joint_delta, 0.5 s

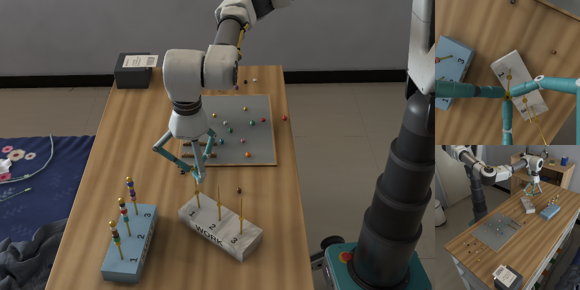R joints 71 14 -82 92 71 -93 -88, 563 60 947, 0 1 -100, -97 26 0, 10, tips 0 -11 167, 10 5 168, -10 6 167. Torso joints 460. Base. Camera 552 836 1729, -4 -75 -66, -100 9 -4

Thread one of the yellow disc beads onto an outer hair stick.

R494500495496493507497490t500501499i498499499m502499499
